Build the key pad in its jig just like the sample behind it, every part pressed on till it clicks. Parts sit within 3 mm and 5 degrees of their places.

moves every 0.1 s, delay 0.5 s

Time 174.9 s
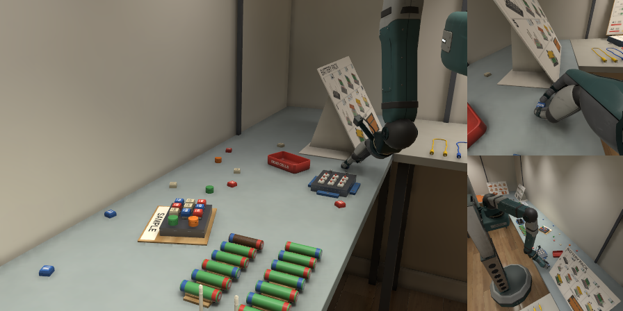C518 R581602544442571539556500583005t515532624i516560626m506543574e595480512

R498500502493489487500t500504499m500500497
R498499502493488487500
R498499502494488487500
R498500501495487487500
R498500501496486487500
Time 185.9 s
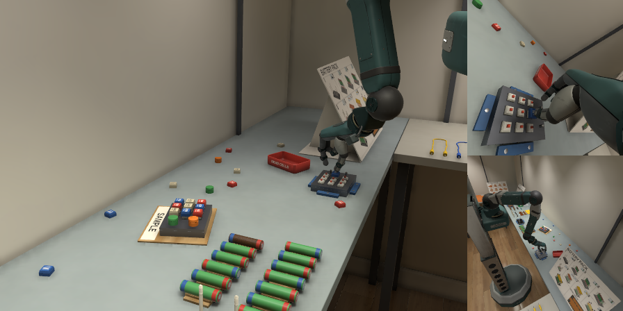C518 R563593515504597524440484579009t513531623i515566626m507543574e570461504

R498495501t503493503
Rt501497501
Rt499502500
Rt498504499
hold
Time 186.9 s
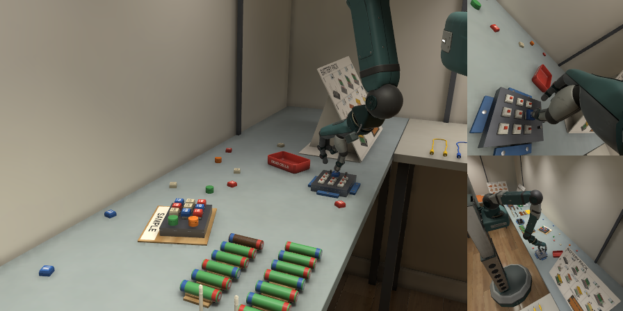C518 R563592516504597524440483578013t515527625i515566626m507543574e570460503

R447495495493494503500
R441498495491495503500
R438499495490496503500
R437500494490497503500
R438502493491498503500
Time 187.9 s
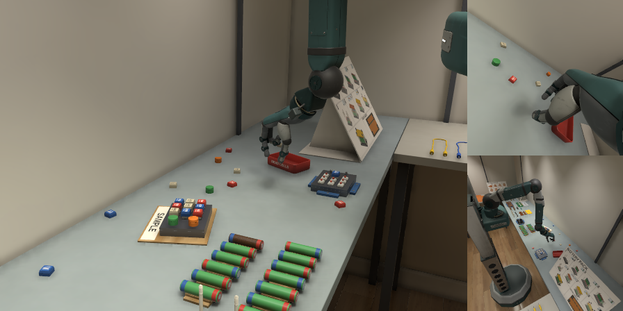C518 R516587512494600501432495573018t515524625i515570626m507544574e551448486

R495523499
R499517499
R500509500
hold
hold
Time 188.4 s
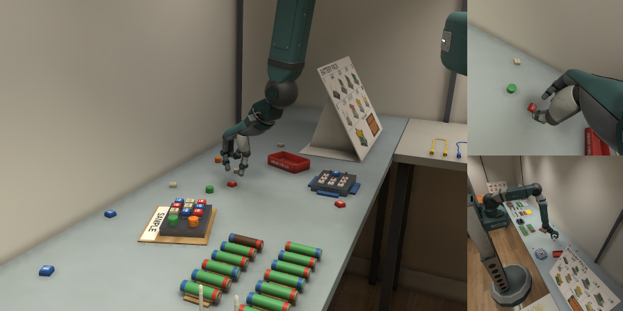C518 R500597510493600493431500573018t515524625i515570626m507544574e543460481

hold
R500500499t500502500i500498500
Rt500507500i500493500
hold
Rt500506500i501493500
Rt500505500i501494500
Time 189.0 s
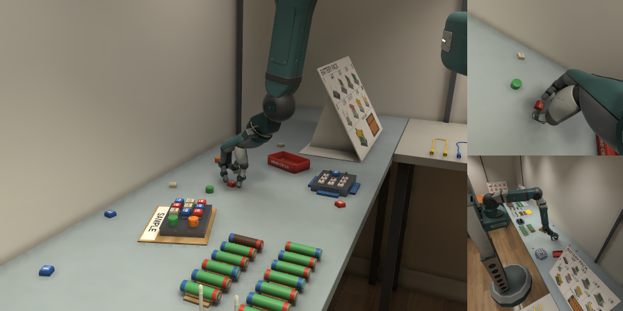C518 R500602510493600493431500573018t515524625i515570626m507544574e542464482

Rt500501499i500497499
Rt500505498i501494498m500500499
R500500500499501500500m500500497
R501501501497506503500t500505499i500496499
R501501501494512507500m500500497
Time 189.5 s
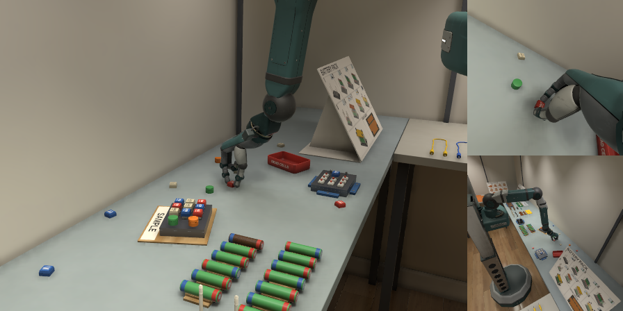C518 R500602510493599493431500573006t515531625i516561626m507544574e542464481

R502501501493514509500m500500497
R503501501494514509500
R503501500494514510500
R503501500494514510500
R503501501495513511500
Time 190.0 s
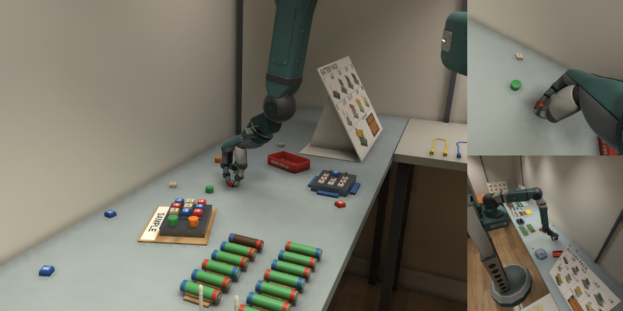C518 R500602510487599490438500579005t515532624i516560625m507544571e542465482

R503501501495513512500
R503501500495513512500
R502502499496512513500
R502502499497511513500
R503502499497510514500
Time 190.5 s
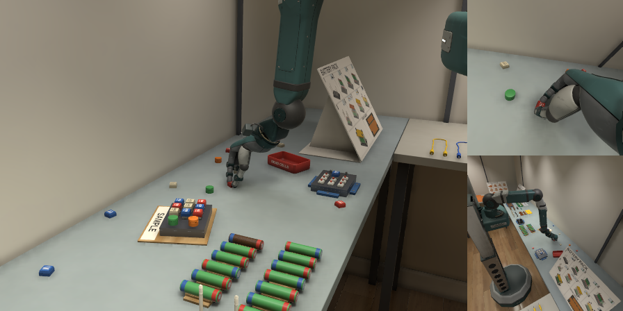C518 R500602510466593485461500592004t515532624i516560625m507544569e543468483

R503502500497510515500
R502503500498509514500t500503499i500497499
R501502500499505509500t500501500i500499500
Rt500499500i500501500
Rt500497500i500503500
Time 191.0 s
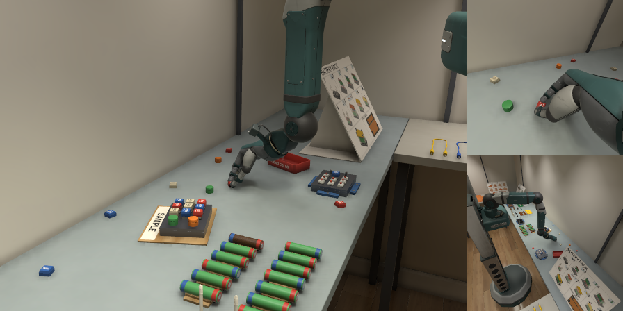C518 R501602509439579490483500599004t515532624i516560625m507544569e543474484

Rt500495500i500505500
Rt500489500i500512500m500500502
Rt500489500i500509500m500499503
Rt500490500m500499503
Rt500496500m499500503
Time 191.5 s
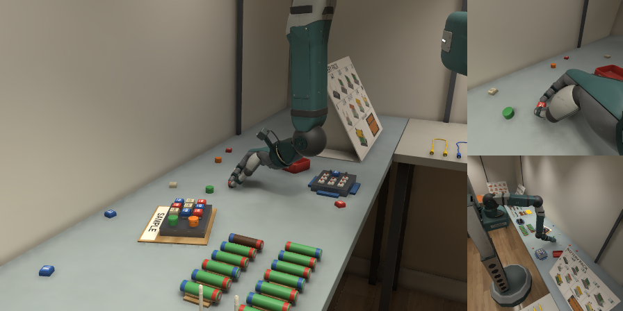C518 R501603510430571493490500599007t515531624i516561625m507544569e544479484

Rt500501500
R500500500500499498500
R498498500502493489500
R496496501504486479500i499500500m500500501
R495496501506482476500t499502500
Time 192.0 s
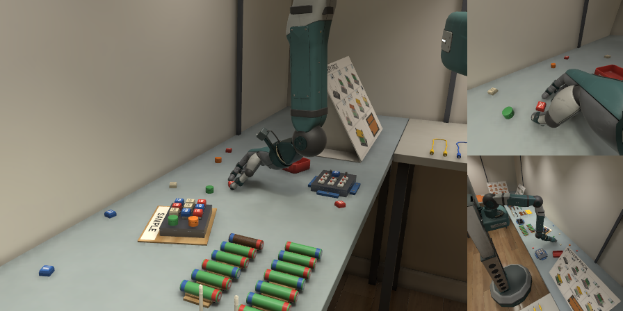C518 R501603510430571493490500599024t515518624i516571625m507543572e544479484

R496497500507479477500
R496497500508478478500
R496497500510476480500
R496499499511475483500
R496499498512475485500
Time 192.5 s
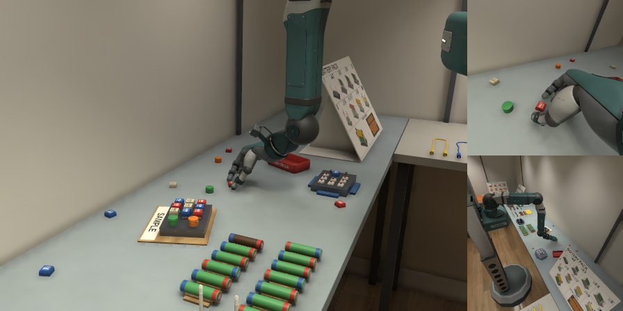C518 R500602510456589486469499595021t515521624i515572625m506543574e543471484

R497499498513474486500
R497499497514474487500
R497500497515474489500
R498501496516474491500
R500501496518475492500
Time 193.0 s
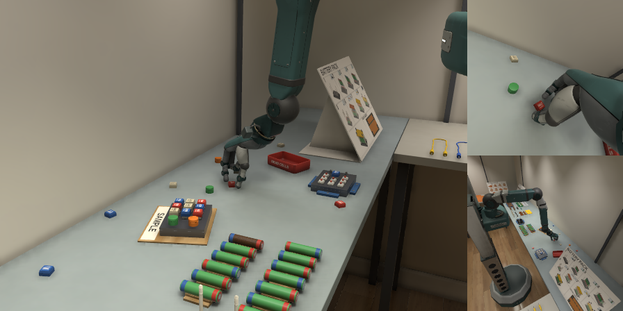C518 R500602510491599493433499575020t515522624i515572625m506543574e542465482

R500501496519475494500
R500501496520476495500
R501502496522477497500
R502503496524478499500
R502503496523481500500
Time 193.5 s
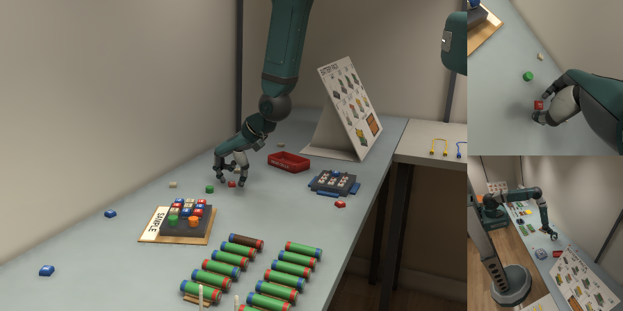C518 R500602509507597522406499534020t515522624i515572625m506543574e540464479

R502502497515489500500
hold
hold
hold
R500500500500500500500t500502500i500497500
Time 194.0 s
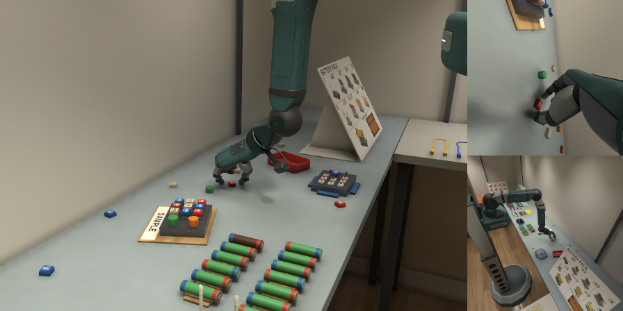C518 R500602508494578563400500491020t515522624i515572625m506543574e538470477

R500500499501499500500t500504499i500495499m500500498
Rt500510500i500489500m500501500
Rt500511500i501489500
Rt500504500i501495500
Rt500503499i500496499m500500499
Ri500497499m500500497
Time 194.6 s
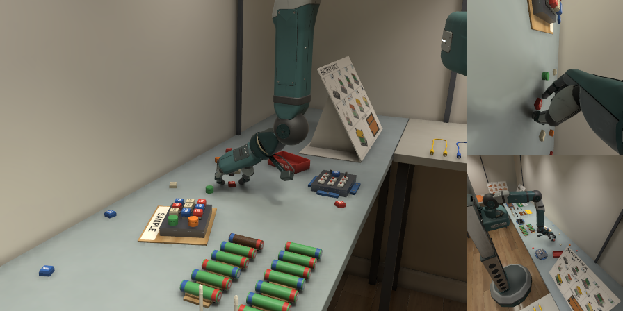C518 R500602508493576565401500489018t515524624i515570625m506543574e538472476

R500499500499501500500
R500499501495504500500t500502500m500500497
R499500502490507500500m500500497
R499500502487509499500t500503500
R499499502487510499500i500498499
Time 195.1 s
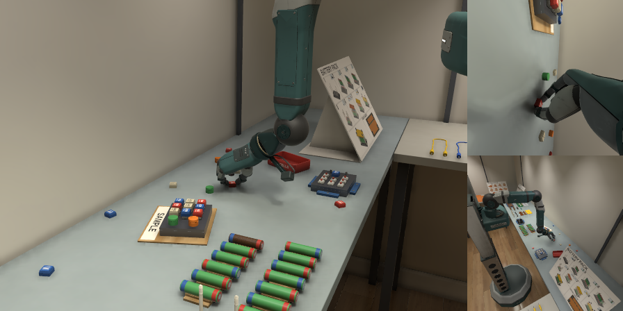C518 R500602508493576565401500489005t515532624i516561625m506544573e538472476

R499499502488511500500
R499499502488511501500t501503499i501497499
R499499502488511501500
R499499502490511501500i500498500
R500500501494507501500t500501500i500499500
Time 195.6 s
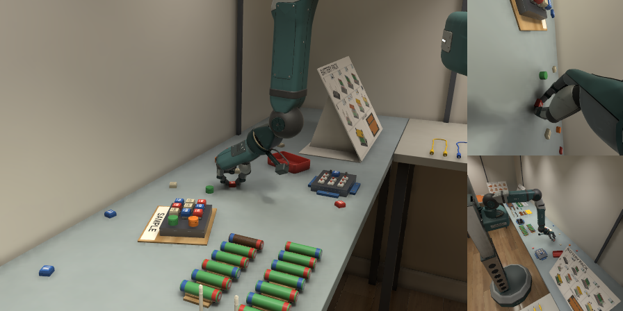C518 R499602509501586551400500502005t515532624i516560625m506544569e538468477

Rt499499500i499501500
Rt500496500i500503499
R500500500500500500500t500496500i500504500
hold
Rt500498500m500500502
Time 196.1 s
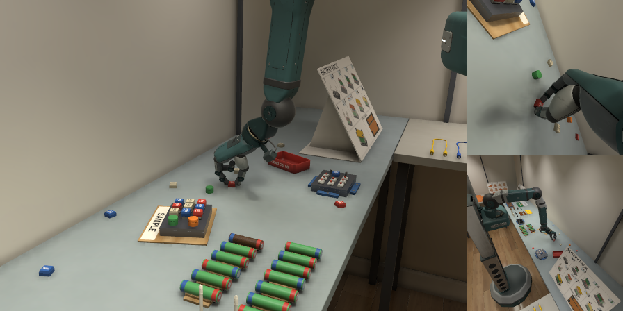C518 R499602509507594534402500520005t515532624i516561625m506544569e539465478

Ri499502500
R500499500m500500502
Rm500500502
Ri500501500m500500502
Rm500500502
Rm500500502
hold
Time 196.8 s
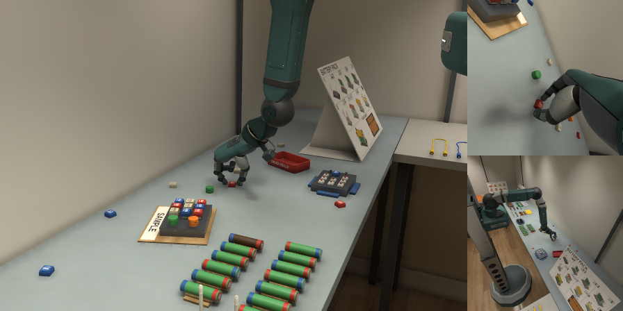C518 R499602509507594533402500521012t515528624i515566625m506544570e539465478

R500500500499501500500
R501500500498502500500t501504500i500496500m500500501
hold
Rt500504500i500496500
Rt500503500i500496500
Rt500503500i500496500
Rt500503500i500496500
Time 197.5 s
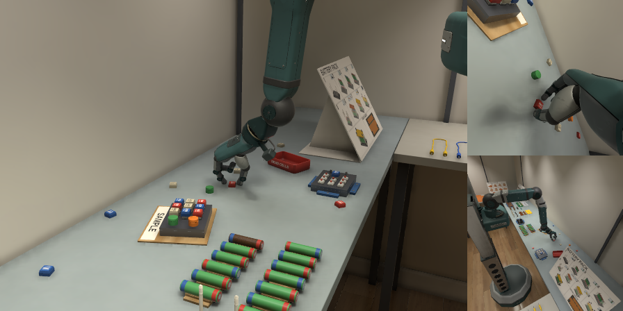C518 R499602509507594532402500522013t515527624i515567625m506544573e539465478

Rt500501499i500498499m500500499
Rm500500498
Rt500503499i500497499m500500497
R500501500i500498500
hold
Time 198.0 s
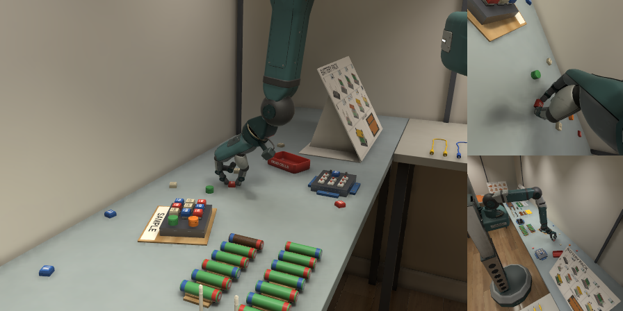C518 R500602509507595532403500522005t515533624i515561626m506544574e539465478

R500492500
R502481500
R512471502500501499500
R525468503500502497500
R541474505499504496500
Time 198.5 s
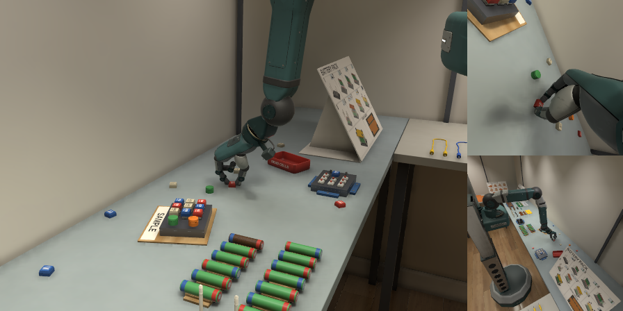C518 R500602509507595532403500522005t515533624i515561625m506544571e539465478

R553483507499505495500
R559491508499506494500
R560497509499506493500
R559500509499507494500
R557500509498508494500
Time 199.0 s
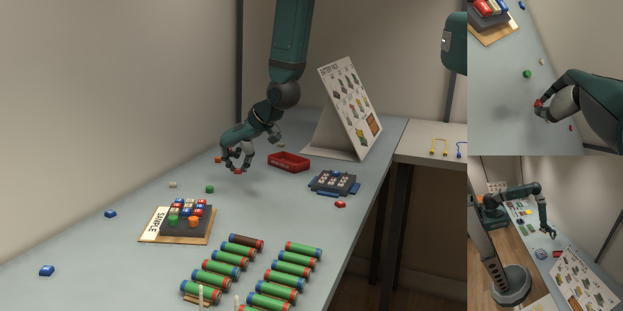C518 R510589509511594531403503525004t515533624i515561626m506544571e544450480

R552502508498508495500
R546503508499508496500
R537508507499506497500
R528512505499505498500
R517514503
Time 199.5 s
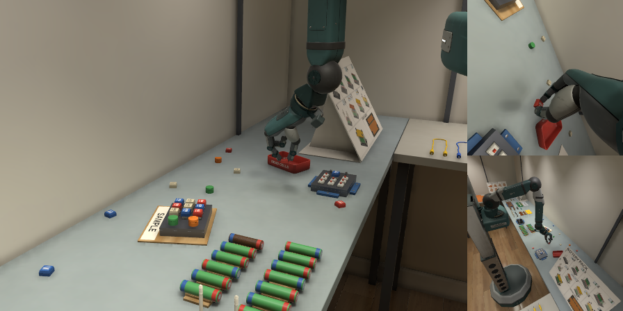C518 R541587513525593527408514537004t515533624i515561626m506544571e557444490

R507513502500501499500
R502508501
hold
hold
R501500500502502502500
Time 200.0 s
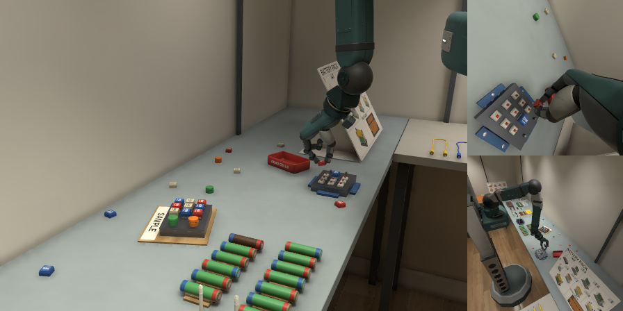C518 R559591515531592522413519546004t515533624i515561626m506544571e566448498

R501501500503503504500
R501501500502502503500
R500501500501501501500
R500501500
Rt500501500m500500499
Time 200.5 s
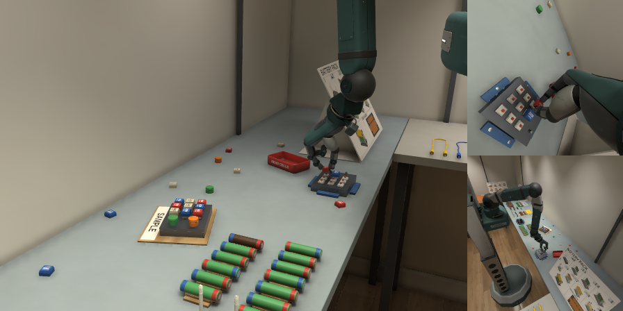C518 R559593515531592522413519546004t515533624i515561626m506544571e566450499

Ri500499500
Rt500499500i500501500m500500501
Rt500497500i500504500m500500501
Rt500496500
Rt500498500i499504500
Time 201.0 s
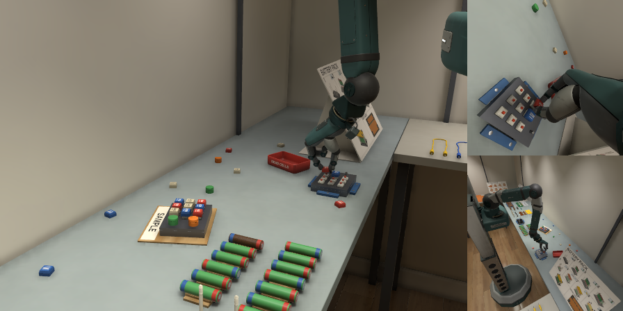C518 R559594515529593524414514549004t515533624i515561626m506544571e566452499

Rt500499500m500500501
Rt500499500i500501500m500500502
hold
hold
hold
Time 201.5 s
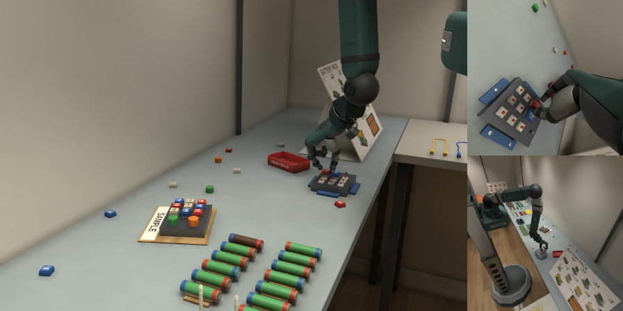C518 R559594515529593524414514549010t515529624i515564626m507544572e566452499

R500499500m500500501
R500498500500501501500t501499501i500501500
R500495501501505505500
R500492503502510509500t500499500
R499494504503515514500
R498498506504518518500
R498500506503518519500
R498501505503515517500
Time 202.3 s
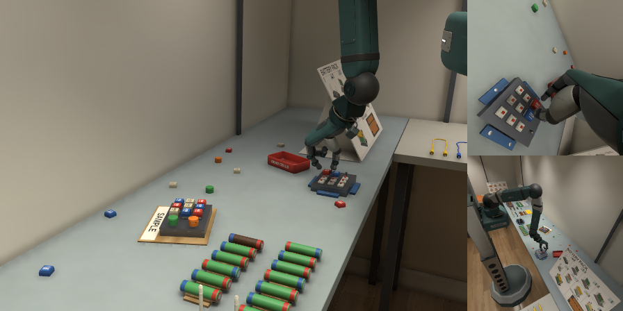C518 R559593515528593523415513551012t515528625i515566626m507544574e566451499

R499502503502509510500
hold
hold
R500500500500500500500
hold
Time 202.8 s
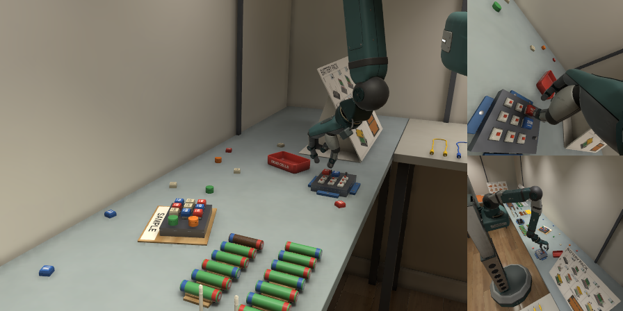C518 R557591518505597524435485575013t515527624i515566626m507544574e568457502

R500503500
R500506500
R500507500
R500509500
R500512500
R500513499t503494502
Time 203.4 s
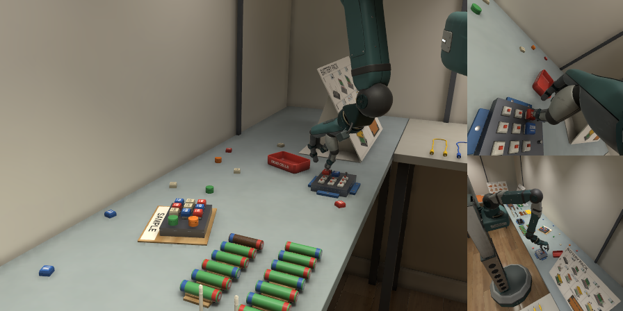C518 R557592518503597524438483576013t515527624i515566626m507544574e568459502

R500512500t504490503
R499510501t505488504
R499501501t506485505
R499494501t506484505
R500495499t506485504
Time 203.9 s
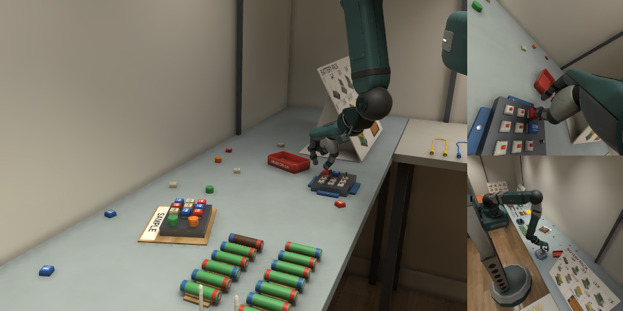C518 R557594518503597524438483576005t512535621i515566626m507544574e568461502

Rt504489502
R500500499t502494500
Rt500498500
Rt497506499
Rt496508498
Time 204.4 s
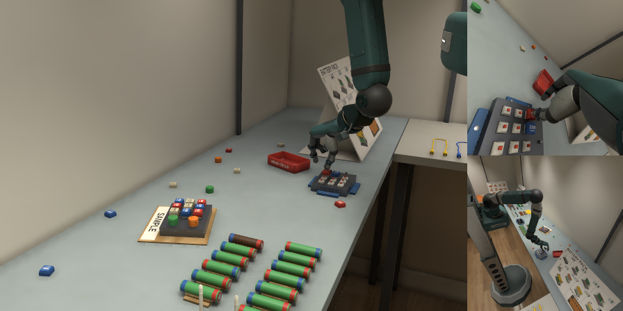C518 R557592519503597524438483576016t517524626i515566626m507544574e568458502

Rt497507498
R500502500t498506499
R499505500t499504499
R499506500t500501500
R500508501
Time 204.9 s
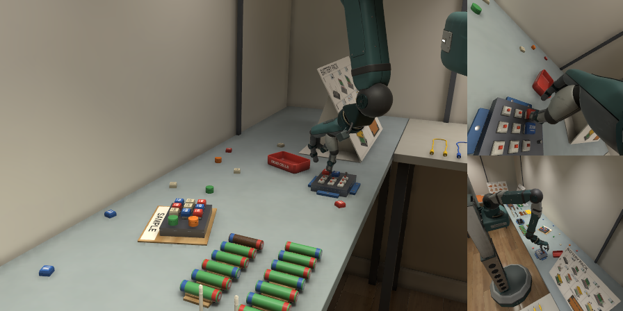C518 R557592518503597524438483576018t517522626i515566626m507544574e568458502

R500510501t501500500
R499512502
R499513502t502499501
R499514501t503497502
R498514501t505494503
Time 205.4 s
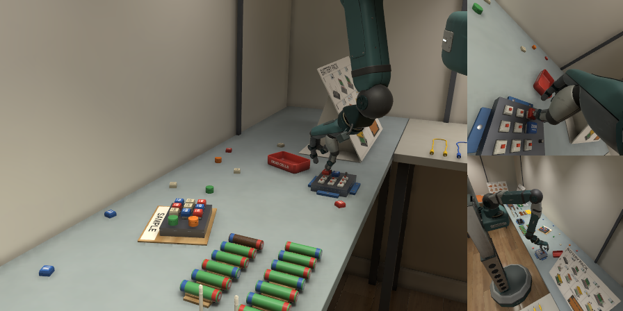C518 R557593518503597524438483576013t514528624i515566626m507544574e568459502

Rt506490504
R499504500t506486504
R499494500t507482505
R500493499t506481504
R500496498t504485502
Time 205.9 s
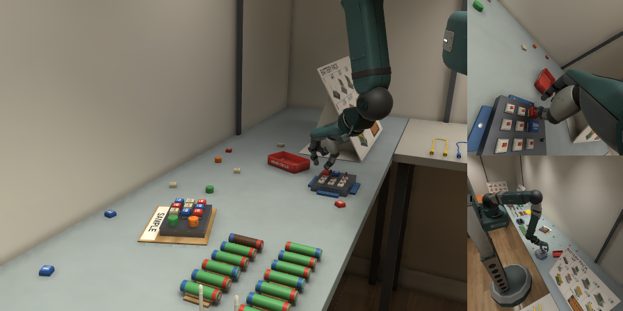C518 R557594518503597524438483576002t512538621i515566626m507544574e568461502

hold
Rt497503499
Rt496508499
Rt497508499
R500496501t498501499i499504500
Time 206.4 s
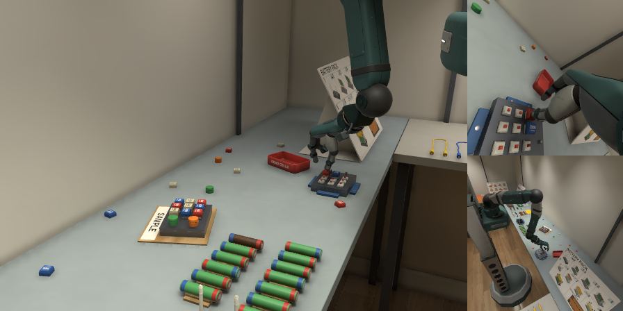C518 R557592518503597524438483576020t519521626i515566626m507544574e568458502

R499488506i500504500
R496483516500500499500
R492485532500500497500t500499500
R488490547500500496500
R485495558499500496500
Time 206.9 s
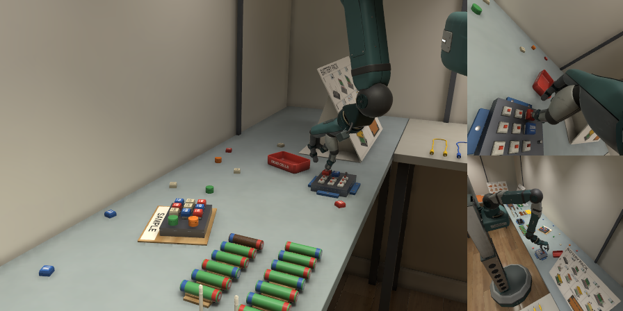C518 R557591519503597524438483576016t515525625i515568626m507544574e568458502

R485498562499499495500
R485499563499498495500
R484499562499498495500
R484500562499498495500
R485501562499497495500
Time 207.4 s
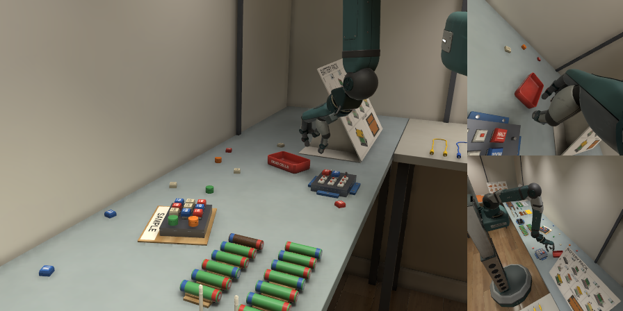C518 R552585541509597523437487576019t515523624i515570626m507544574e572449501

R485504560499497495500
R486510556500498496500
R488518547500498497500
R491524535
R495528520501499499500
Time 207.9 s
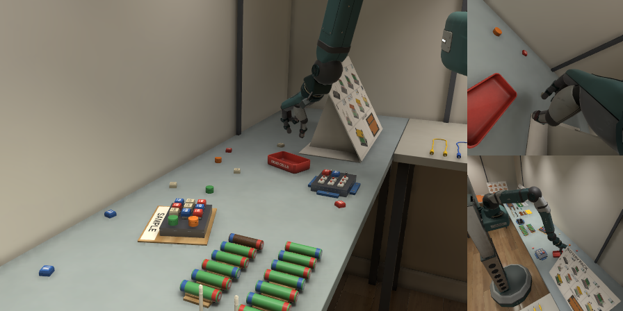C518 R545585572517596521433495574019t515523624i515570626m507544574e574457505

R498528508
R499523502
R499516500
R499508499500500500500
hold
